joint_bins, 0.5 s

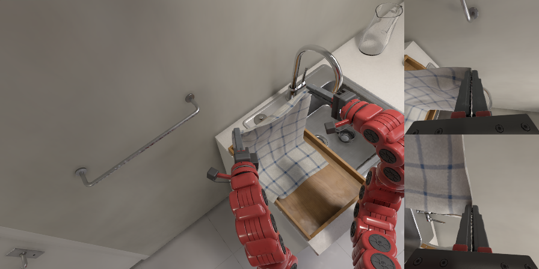R joints 52 22 3 28 53 -34 94, 638 -479 1273, 96 -6 -26, 26 -9 96, 2. L joints -19 22 -27 26 -42 -31 -109, 664 -209 1273, 83 -49 -28, 20 -21 96, 2. Torso joints 644. Camera 339 -16 1924, 51 -14 -85, -56 -81 -20

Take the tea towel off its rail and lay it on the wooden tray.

87 124 137 115 97 140 112 0 153 127 139 109 156 146 146 0 128
